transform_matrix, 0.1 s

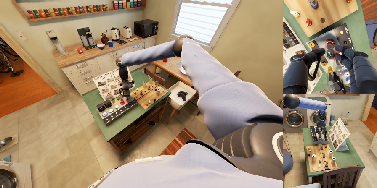R 804 -65 998, -2 0 -100, -99 11 2, 28, tips 0 -26 176, 15 25 178, -15 24 178. Base. Head -17 49. Camera 150 -12 1736, 62 -20 -76, -29 -96 1
matrix: -0.108 -0.994 -0.016 0.804 -0.994 0.108 -0.005 -0.065 0.006 0.016 -1.000 0.998; gripper: 0.028; thumb: 0.000 -0.026 0.176; index: 0.015 0.025 0.178; middle: -0.015 0.024 0.178
base: 0.000 0.000 0.000
head: -0.294 0.847

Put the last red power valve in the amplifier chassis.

matrix: -0.107 -0.994 -0.016 0.804 -0.994 0.107 -0.004 -0.065 0.006 0.016 -1.000 0.995; gripper: 0.013; thumb: 0.000 -0.003 0.167; index: 0.015 0.006 0.172; middle: -0.015 0.005 0.171
